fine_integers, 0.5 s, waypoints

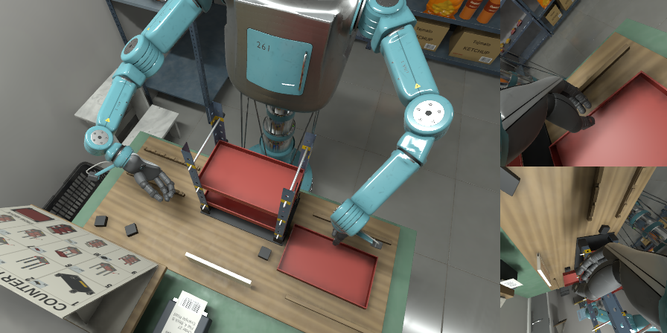R 604 -145 1024, 49 86 -15, -64 24 -73, 16, tips 15 31 124, 24 62 125, 7 62 125. L 481 345 888, 36 0 -93, 93 -1 36, 16, tips 15 -31 124, 24 -62 126, 6 -62 125. Base. Camera 834 218 1785, -46 -20 -86, -39 92 -1
60408,-14482,102440,-13948,10158,1672,1624,1550,3097,12400,2393,6224,12502,650,6218,12499,48081,34502,88788,20293,20063,3778,1575,1457,-3142,12444,2365,-6235,12557,606,-6200,12538,0,0,0

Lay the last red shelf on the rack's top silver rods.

60409,-14488,102438,-13923,10147,1686,1653,1558,3109,12398,2394,6144,12503,674,6235,12492,48058,34421,86825,20291,20050,3802,1593,1461,-3119,12448,2390,-6261,12590,605,-6215,12545,1,0,0
